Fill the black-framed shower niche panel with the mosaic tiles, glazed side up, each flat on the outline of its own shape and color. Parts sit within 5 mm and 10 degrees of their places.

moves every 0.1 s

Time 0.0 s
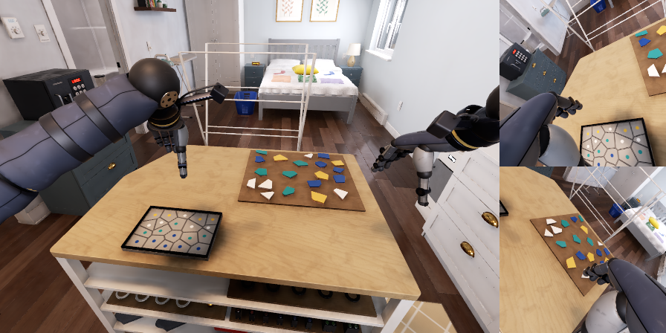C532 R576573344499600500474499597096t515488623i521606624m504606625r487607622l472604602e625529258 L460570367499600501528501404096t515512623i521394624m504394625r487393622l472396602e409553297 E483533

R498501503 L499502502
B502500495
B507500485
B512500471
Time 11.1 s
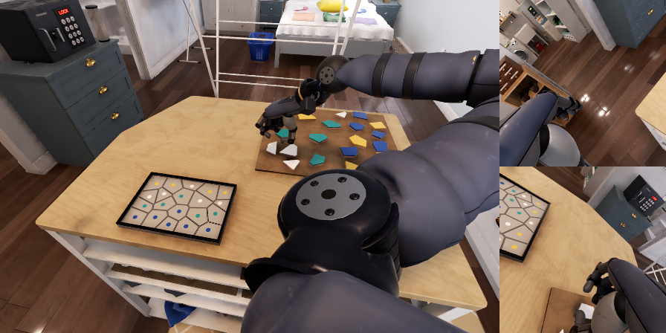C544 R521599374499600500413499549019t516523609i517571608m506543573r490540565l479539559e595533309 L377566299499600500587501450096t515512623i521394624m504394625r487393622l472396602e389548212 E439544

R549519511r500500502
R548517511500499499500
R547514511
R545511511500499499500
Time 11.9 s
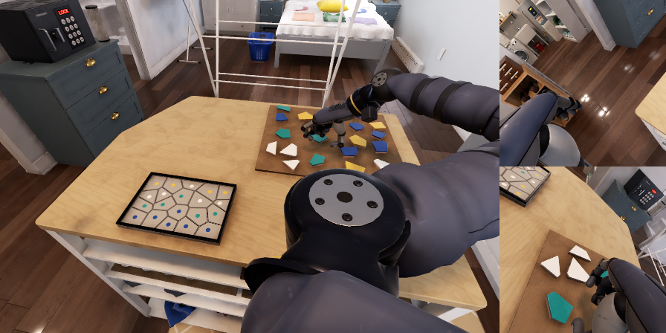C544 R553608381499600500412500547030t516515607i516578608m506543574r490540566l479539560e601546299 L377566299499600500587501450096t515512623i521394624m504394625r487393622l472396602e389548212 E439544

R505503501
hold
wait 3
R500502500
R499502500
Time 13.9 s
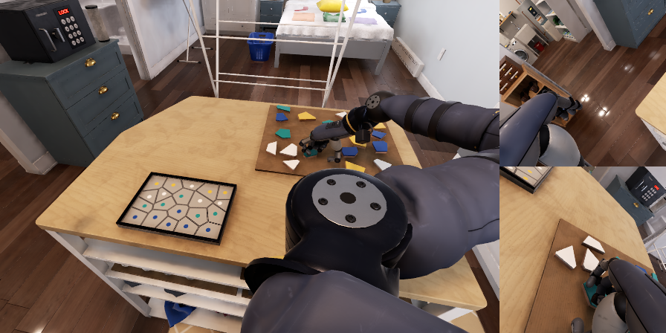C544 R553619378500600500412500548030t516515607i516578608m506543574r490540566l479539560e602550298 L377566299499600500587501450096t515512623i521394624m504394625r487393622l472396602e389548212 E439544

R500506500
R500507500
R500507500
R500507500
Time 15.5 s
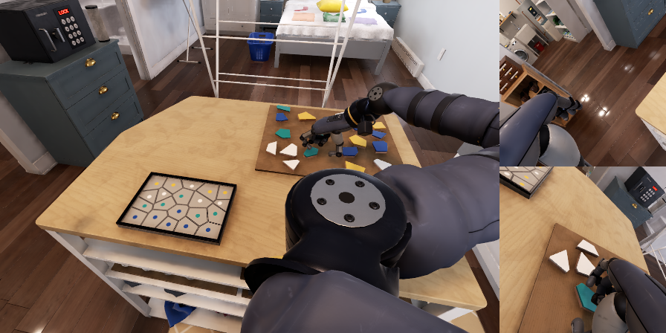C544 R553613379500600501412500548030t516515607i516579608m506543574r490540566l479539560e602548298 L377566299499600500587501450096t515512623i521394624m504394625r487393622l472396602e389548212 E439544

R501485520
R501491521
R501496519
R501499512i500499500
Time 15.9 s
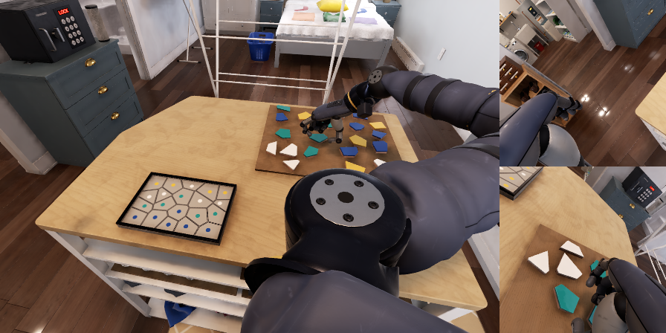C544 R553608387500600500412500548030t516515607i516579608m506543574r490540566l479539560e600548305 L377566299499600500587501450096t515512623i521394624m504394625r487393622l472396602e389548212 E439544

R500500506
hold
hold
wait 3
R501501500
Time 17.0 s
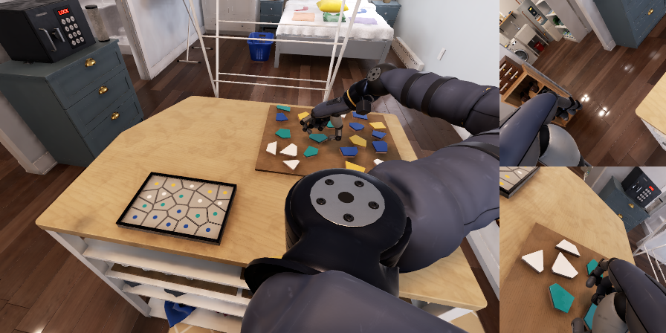C544 R553609389500600501412500548030t516515607i516578608m506543574r490540566l479539560e599548306 L377566299499600500587501450096t515512623i521394624m504394625r487393622l472396602e389548212 E439544

R486532493500498500500
R489532495
R497524498
R500516499
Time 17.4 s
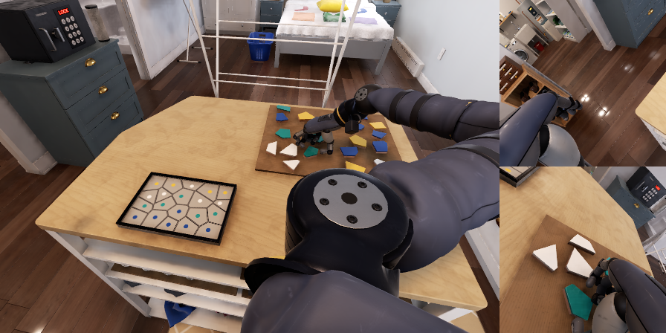C544 R550621387500600500411500546030t516515607i516578608m506543574r490540566l479539560e599552307 L377566299499600500587501450096t515512623i521394624m504394625r487393622l472396602e389548212 E439544

R500511499
R500506500
hold
R500502500
Rt500503500i500496500
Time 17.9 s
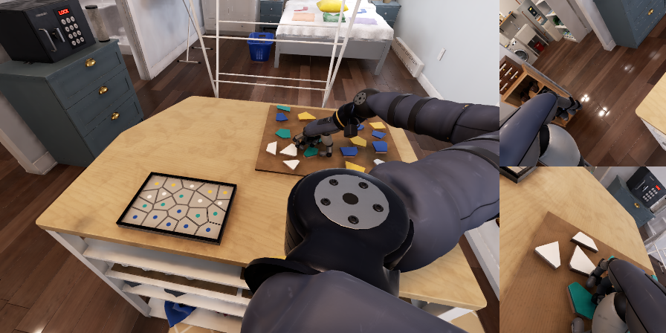C544 R550622387500600501411499546030t516515607i516578608m506543574r490540566l479539560e599553308 L377566299499600500587501450096t515512623i521394624m504394625r487393622l472396602e389548212 E439544

Rt501512499i501488500
R500502500499500499500
Rt501504500i500499500
Rt500500499i500499498m500500499r500500499l500500499
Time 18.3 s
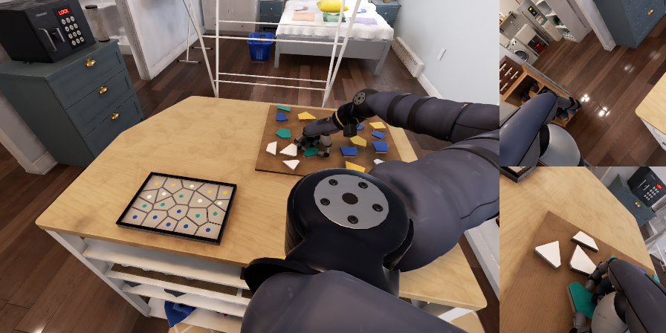C544 R550623387500600500411500546018t516523607i517570608m506543574r490540566l479539560e599553308 L377566299499600500587501450096t515512623i521394624m504394625r487393622l472396602e389548212 E439544

Rt500503498i501496497m500500497r500500497l501500497
Rt500504498i501493497
Ri501495499m500500497r500500497l501501497
Rt501507499i501493499m500500497r500500497l501500497
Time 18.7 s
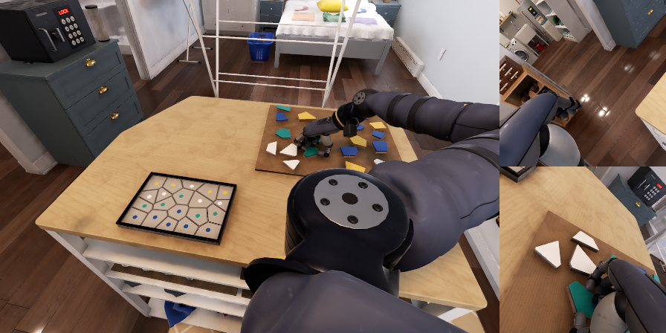C544 R550623387500600500411501546018t516523606i517569607m506543571r490540563l479539557e599553308 L377566299499600500587501450096t515512623i521394624m504394625r487393622l472396602e389548212 E439544

Rm500500497r500500497l500500498
Ri501492498m500500497r500500497l500500498
R500500500t500508498m500500497r500500497l500500498
R500494500
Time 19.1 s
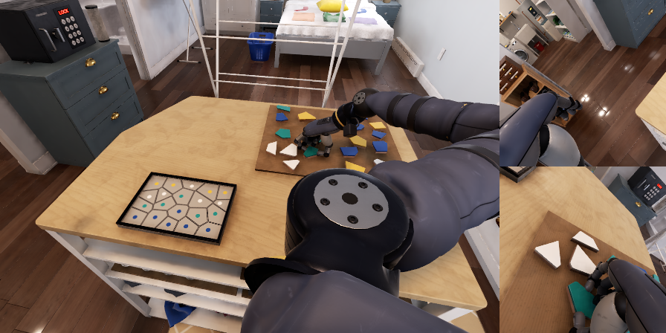C544 R550622387500600500411501546018t517523607i517569608m506543567r490540559l479539554e599553308 L377566299499600500587501450096t515512623i521394624m504394625r487393622l472396602e389548212 E439544

R499487499m500500497r500501498l500501498
R495484497
R489484494500501500500
R477487489500503500500t501508497m500501498r500501499l500501499
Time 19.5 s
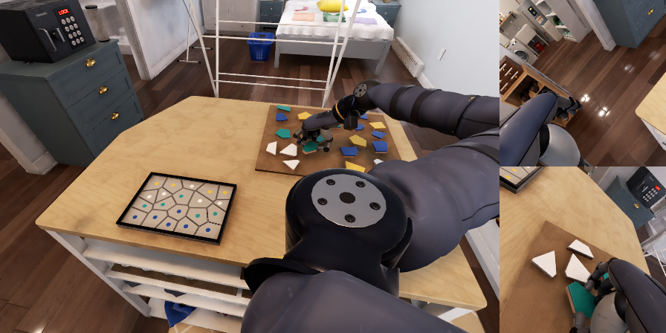C544 R547616386500600500412500547017t516523607i517569608m506543564r490541557l479540552e599550307 L377566299499600500587501450096t515512623i521394624m504394625r487393622l472396602e389548212 E439544

R467490484500504500500
R455494479500506500500
R448497475500507500500m500501500r499501499l500501500e489463509
R446499474500507500500e483459516
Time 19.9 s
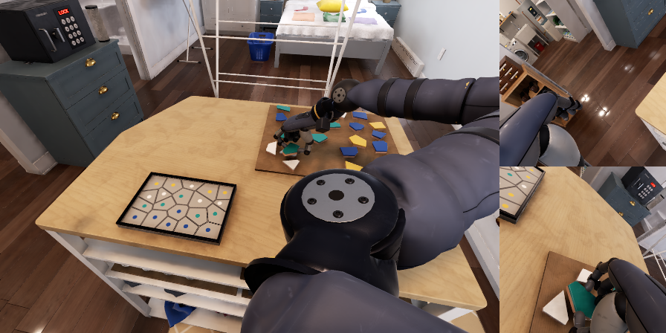C544 R529612378501600500416501554018t517523607i517569608m506545563r490542557l478541551e596538309 L377566299499600500587501450096t515512623i521394624m504394625r487393622l472396602e389548212 E439544

R447501475500507500500e479463521
R448502475500506501500e480477523
R450502475500506501500e486498523
R450501476500507501500e489518526
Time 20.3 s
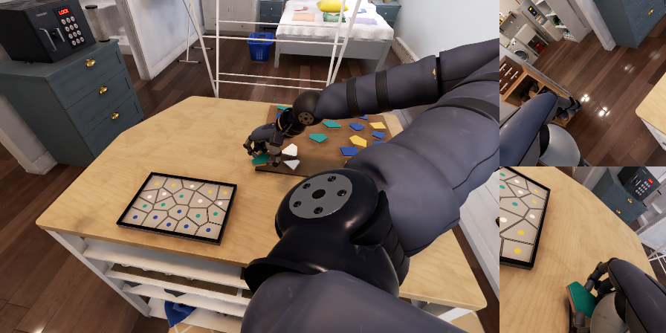C544 R507613367501600500421501561018t517523607i517569608m506545563r490542556l478542551e588529320 L377567299499600500587501450096t515512623i521394624m504394625r487393622l472396602e389548212 E439544

R447501476500507501500e486529533
R444501474501507501500e477534541
R443501474501508500500
R443501473500508500500
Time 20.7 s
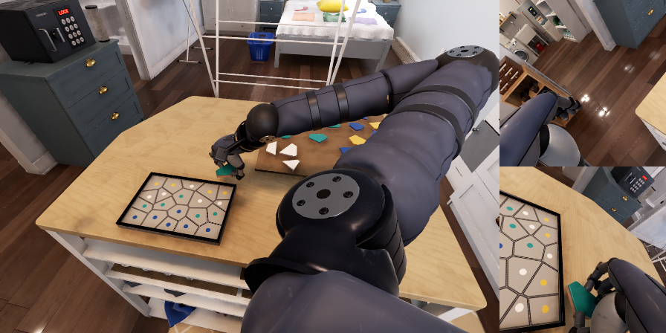C544 R483613357500600500427500569018t517523607i517569608m506545563r490542556l478542551e578543338 L377566299499600500587501450096t515512623i521394624m504394625r487393622l472396602e389548212 E439544

R443502473500507500500
R444502473500507500500
R446503474500507500500
R452504477501506500500
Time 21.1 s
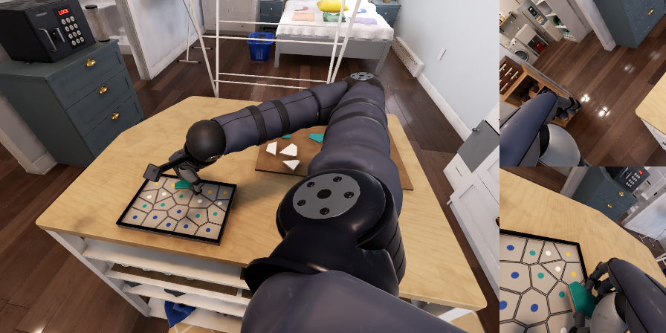C544 R458613346500600500435500576018t517523607i517569608m506545563r490542556l478542551e550561356 L377566299499600500587501450096t515512623i521394624m504394625r487393622l472396602e389548212 E439544

R462505481501505500500
R474506486500503500500
R486507492500502500500
R494507497
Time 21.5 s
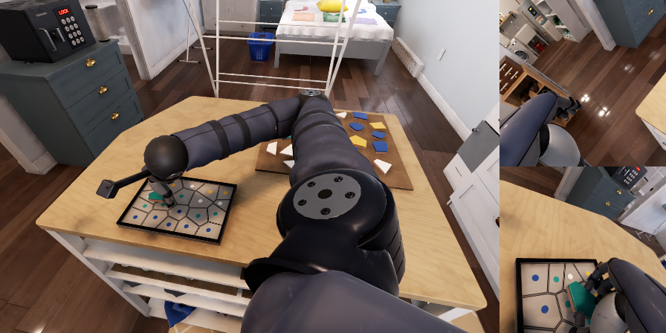C544 R446615340500600500440500580018t517523607i517569608m506545563r490542556l478542551e533570359 L377566299499600500587501450096t515512623i521394624m504394625r487393622l472396602e389548212 E439544

R499508499
R500508500
hold
hold
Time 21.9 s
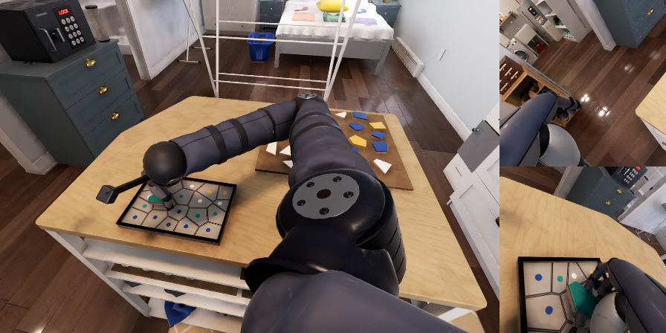C544 R445618340500600500440500580018t517523607i517569608m506545563r490542556l478542551e532571359 L377566299499600500587501450096t515512623i521394624m504394625r487393622l472396602e389548212 E439544

hold
R502501499
R503501498500499500500
R504501498
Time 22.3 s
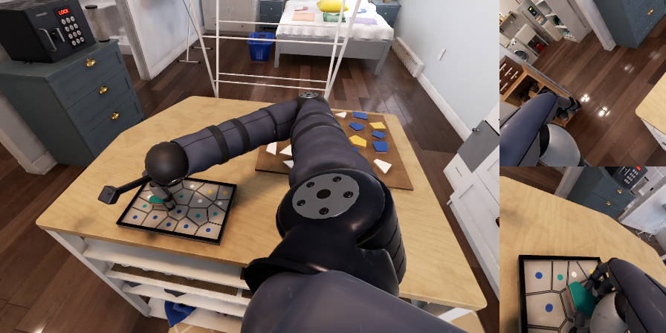C544 R446618340500600500439500579018t517523607i517569608m506545563r490542556l478542551e532571359 L377566299499600500587501450096t515512623i521394624m504394625r487393622l472396602e389548212 E439544

R503502498500499500500
R502502499
R501503500
R500505500
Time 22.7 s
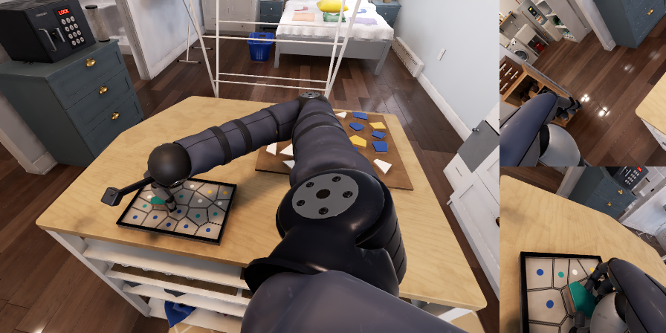C544 R447618339500600500439500579018t517523607i517569608m506545563r490542556l478542551e533571359 L377566299499600500587501450096t515512623i521394624m504394625r487393622l472396602e389548212 E439544

R500506500
R500506500
R500506500
R500507500e500496501
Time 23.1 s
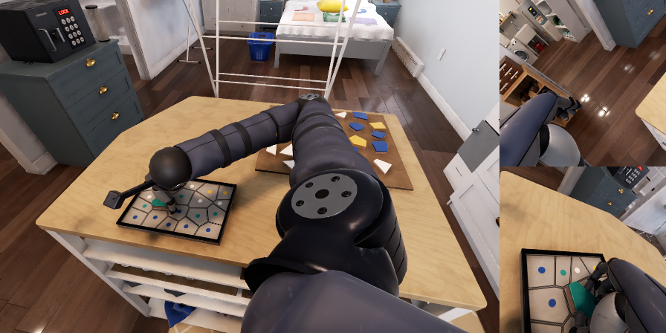C544 R447621339500600500439500579018t517523607i517569608m506545563r490542556l478542551e533572359 L377566299499600500587501450096t515512623i521394624m504394625r487393622l472396602e389548212 E439544

R500506500t500506498i501494498r500501500
R500504500t500502499i500498499
Rt500499500i500501500r500499500
Rt500497500i500502500r500499500
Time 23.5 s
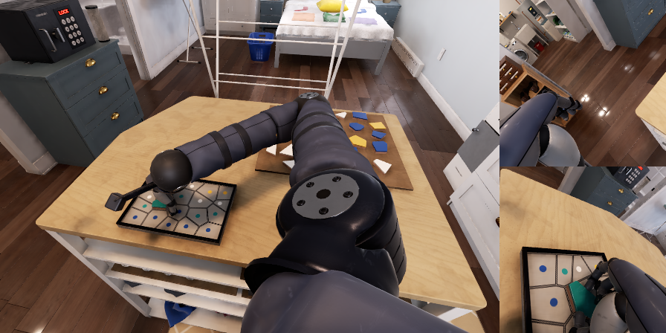C544 R447622339500600500439500579020t517523607i517571608m506545563r490542556l478542551e533571359 L377566299499600500587501450096t515512623i521394624m504394625r487393622l472396602e389548212 E439544

hold
Ri500501500
R500500499
R500492499
R501482500t500501500m500500501r500500501l500500501
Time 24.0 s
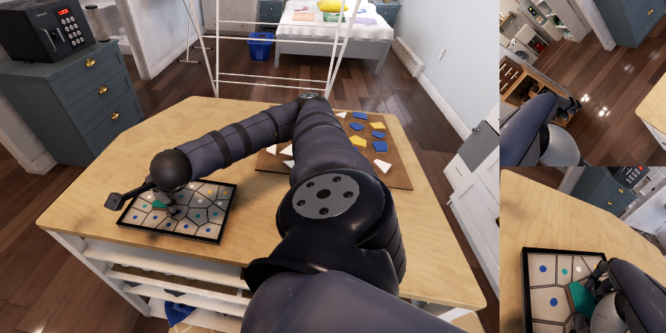C544 R447620339500600500439500579023t517521607i517572608m506545563r490542556l478542551e533571359 L377566299499600500587501450096t515512623i521394624m504394625r487393622l472396602e389548212 E439544

R506475504m500499503r500499502
R511474506m500499506r500498503l501498505
R509483504m500499507r500499505l501499503
Rm500500506l501497504
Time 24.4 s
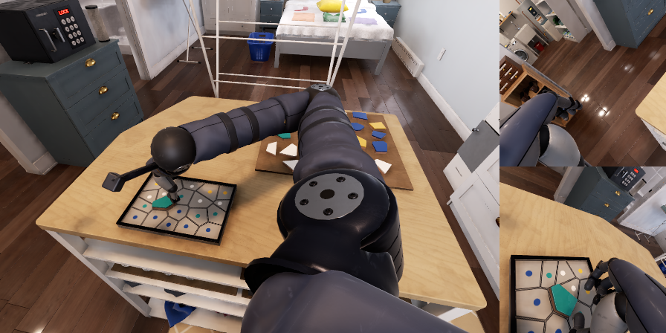C544 R450610341500600500439500579021t517521607i517572608m506544569r490540560l478540555e537566359 L377566299499600500587501450096t515512623i521394624m504394625r487393622l472396602e389548212 E439544

Rm500500505r500499503l500499504
R499501500r500500502l501499503
R500501501t499497500i499504500r500500502
R504501505500503500500t499493502i499507501r500500502l500500501
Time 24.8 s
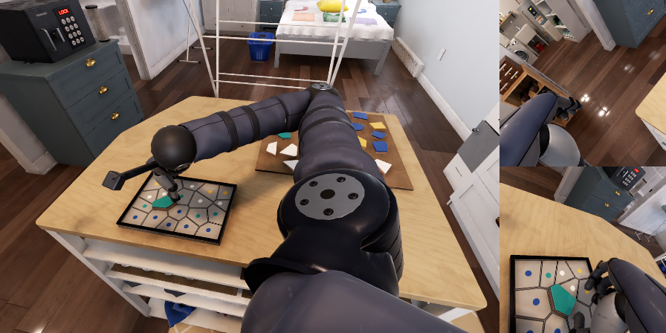C544 R450610341500600500439500579022t517521607i517573608m506544574r490540564l479539558e538566359 L377567299499600500587501450096t515512623i521394624m504394625r487393622l472396602e389548212 E439544

R508501510500507500500r500500502l500500501
R515500519500513500500
R524500528500520500500
R534501536500527500500
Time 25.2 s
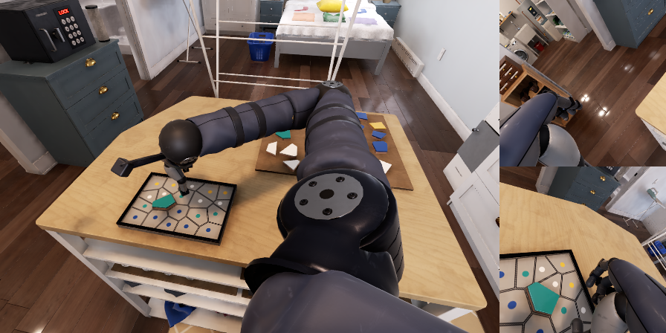C544 R457610349500600500455500589031t516515608i516579609m506544574r490540566l479539559e543564358 L377567299499600500587501450096t515512623i521394624m504394625r487393622l472396602e389548212 E439544

R541501541500531500500
R546500541500533500500
R548500539500534499500
R551500535500534499500
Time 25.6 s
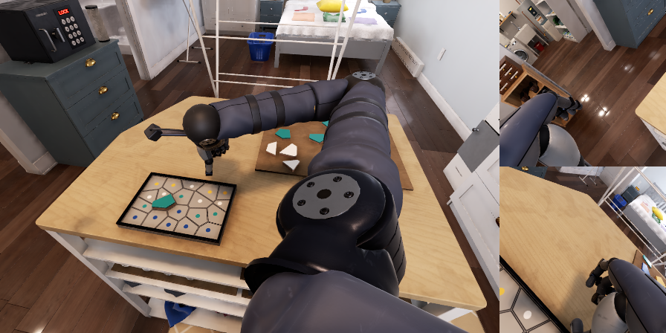C544 R476610366500600499502501600031t516515609i516579609m506544574r490540566l479539559e556558354 L377566299499600500587501450096t515512623i521394624m504394625r487393622l472396602e389548212 E439544

R553500532501534499500
R556500527501533499500
R558501522500533499500e527486484
R559500517500534500500e526487482
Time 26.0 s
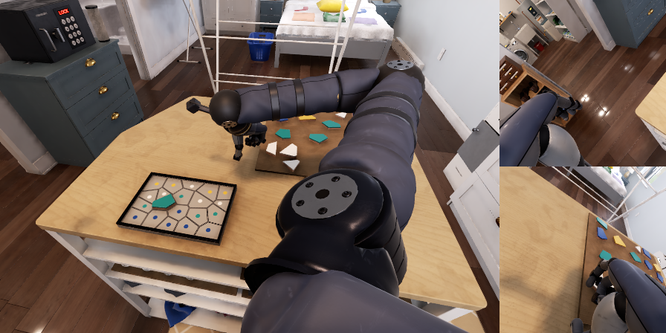C544 R501609377500600500550500587031t516515609i516579609m506544574r490540566l479539559e567551347 L377566299499600500587501450096t515512623i521394624m504394625r487393622l472396602e389548212 E439544

R560500512500534500500e527486480
R562500506500533499500e524485479
R562500500500533499500e524485477
R562501494500534499500e524485475
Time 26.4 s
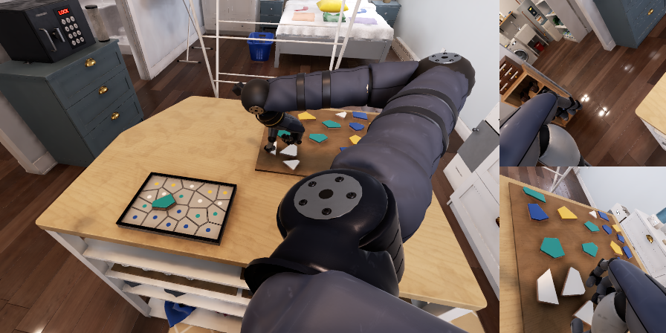C544 R527609380500600500586501552031t516515609i516579609m506544574r490540566l479539559e578544338 L377566299499600500587501450096t515512623i521394624m504394625r487393622l472396602e389548212 E439544

R561501490500534499500
R560501486500533499500e518478473
R559501482500533499500
R556501479500532500500e515476470
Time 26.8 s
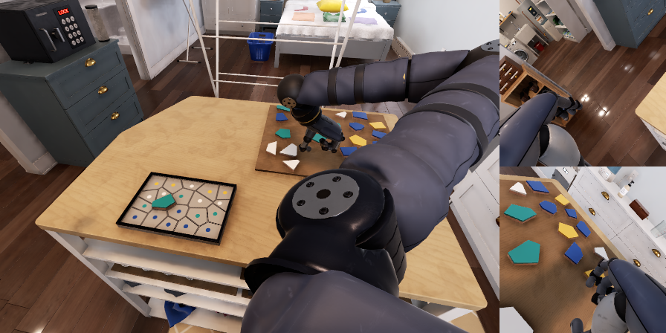C544 R554609374500600500600500503031t516515609i516579609m506544574r490540566l479539559e587536326 L377566299499600500587501450096t515512623i521394624m504394625r487393622l472396602e389548212 E439544

R551502478500530500500e511476472
R541502480500525499500
R530503484500519499500
R518504491499511500500
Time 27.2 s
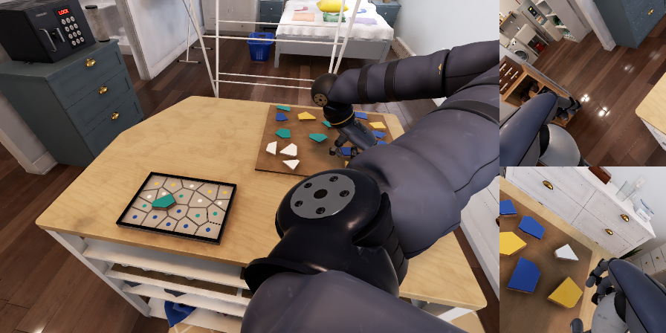C544 R572610365500600501594500466031t516515609i516579609m506544574r490540566l479539559e590529316 L377566299499600500587501450096t515512623i521394624m504394625r487393622l472396602e389548212 E439544

R509505495499505500500
R504504498
hold
R500501500500500500500
hold
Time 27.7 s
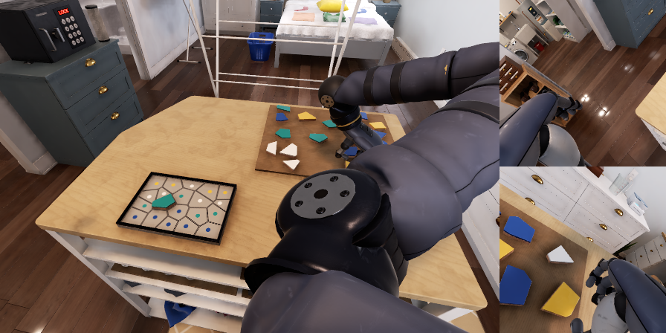C544 R574611364500600500592500462031t516515609i516579609m506544574r490540566l479539559e591529315 L377566299499600500587501450096t515512623i521394624m504394625r487393622l472396602e389548212 E439544

R500502500
R503510502500501500500
R506519503
R505523502
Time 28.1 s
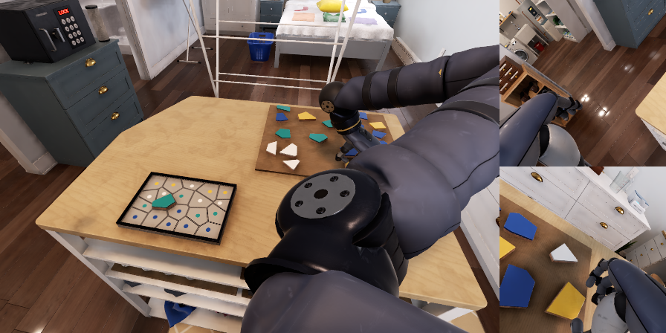C544 R576616364500600500592500461031t516515609i516579609m506544574r490540566l479539559e590530317 L377566299499600500587501450096t515512623i521394624m504394625r487393622l472396602e389548212 E439544

R502522501
R500518500
R500513500
hold
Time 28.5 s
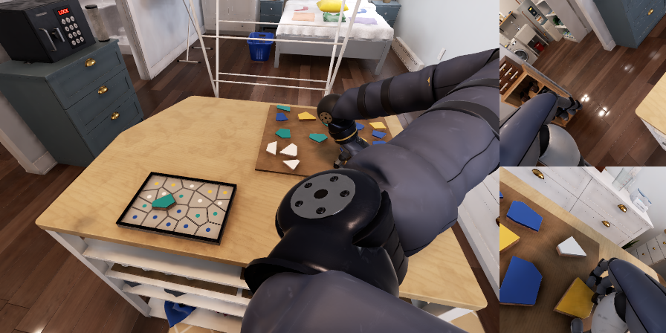C544 R576623365500600500592500461031t516515609i516579609m506544574r490540566l479539559e589532320 L377566299499600500587501450096t515512623i521394624m504394625r487393622l472396602e389548212 E439544

hold
R500501499
Rt500504498i500495499
hold
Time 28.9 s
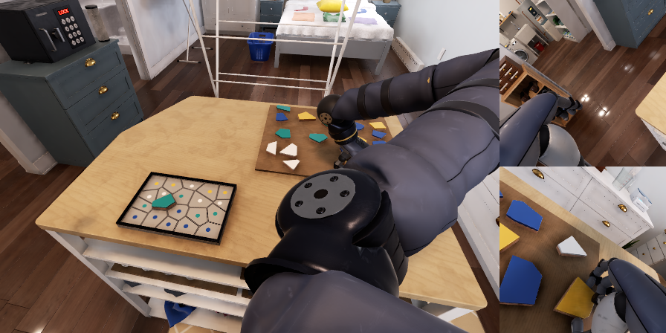C544 R576623364500600500592500461028t516517608i516577608m506544574r490540566l479539559e589532320 L377566299499600500587501450096t515512623i521394624m504394625r487393622l472396602e389548212 E439544

Rt500504498
Rt500500501i500501500
Rt500502500i500498499m500500499r500501499l500500499
Rt500505500i501495498m500500497r500500497l501500497
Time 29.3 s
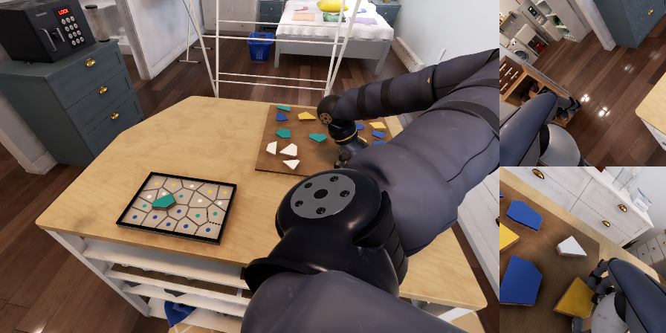C544 R576623364500600500592500461027t516517607i516576608m506544573r490540565l479539559e589532320 L377566299499600500587501450096t515512623i521394624m504394625r487393622l472396602e389548212 E439544

Rt500506499i501494498
Rt501509497i501492497m500500497r500500497l501501497
Ri501492498m500500497r500500497l501500497
R500501500m500500497l500500498
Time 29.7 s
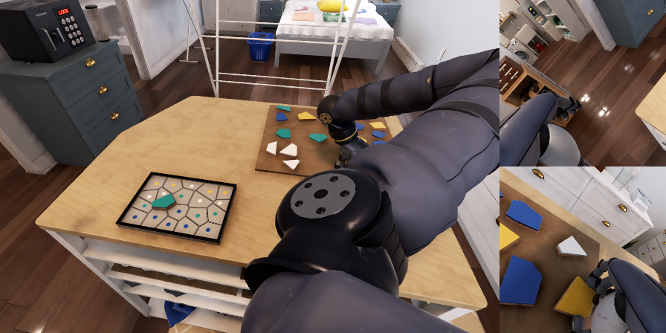C544 R576623364500600500592500461025t516519607i516576607m506544569r490540561l479539555e589532320 L377566299499600500587501450096t515512623i521394624m504394625r487393622l472396602e389548212 E439544

Rm500500497r500500497l500500498
R500497500m500500497l500500498
R500490500e504499493
R498485501500499500500t500507498m500500497r500501498l500501498
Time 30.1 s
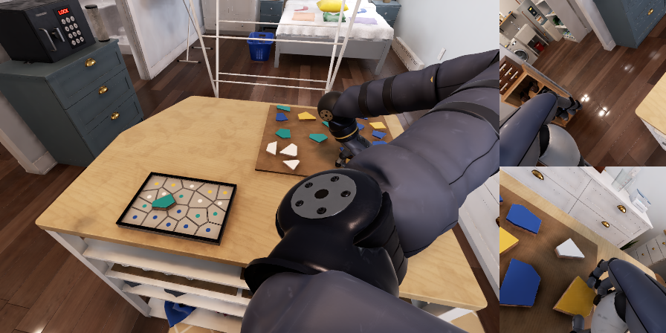C544 R576620364500600500592500461025t517519607i516576608m506544566r490540558l479539553e590532319 L377566299499600500587501450096t515512623i521394624m504394625r487393622l472396602e389548212 E439544

R493483504500497500500
R484485510500493500500
R474489516500489500500m500501499r499501499l500501499
R463493522500485500500
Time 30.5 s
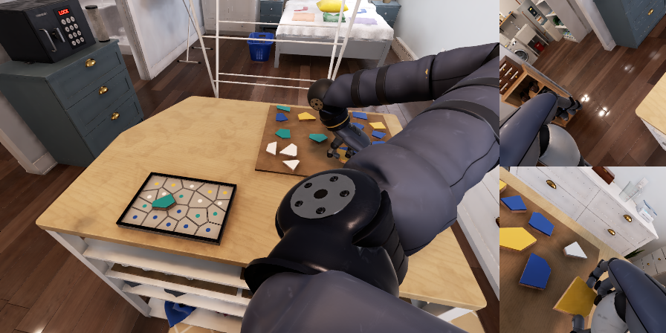C544 R568614370500600500596500473026t517519607i516576608m506545563r490541557l478541551e589532321 L377566299499600500587501450096t515512623i521394624m504394625r487393622l472396602e389548212 E439544

R453495526500480500500
R447498527500478500500r500502499l500501500e481515530
R444500525500477500500e479520531
R442501522501477500500e477522530
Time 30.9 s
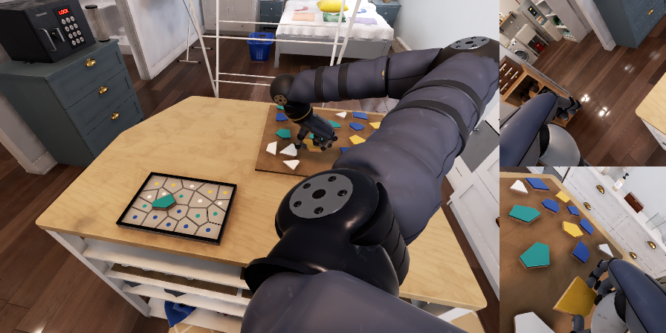C544 R545612382500600499600500506026t517519607i516576608m506545563r490543556l478542551e581538334 L377566299499600500587501450096t515512623i521394624m504394625r487393622l472396602e389548212 E439544

R441501518501477500500
R440502514500478500500
R440501510500478501500
R439501506501477501500
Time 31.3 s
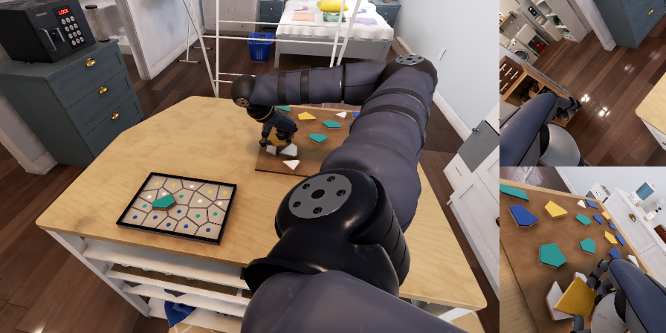C544 R519612388500600499592500538026t517519607i516576608m506545563r490543556l478542551e569548346 L377566299499600500587501450096t515512623i521394624m504394625r487393622l472396602e389548212 E439544

R439501501501477500500
R439501496500477500500
R439501493500477501500
R440501488500477501500
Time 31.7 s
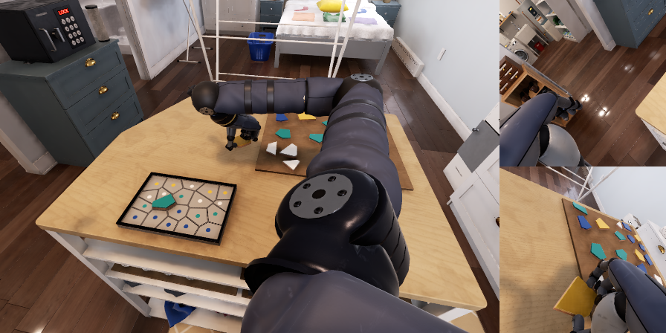C544 R492612386500600499574500568026t517519607i516576608m506545563r490543556l478542551e554560355 L377566299499600500587501450096t515512623i521394624m504394625r487393622l472396602e389548212 E439544

R441501483501477501500
R442501479501478500500
R443501475500478500500e460515507
R445502472500477501500e462509505
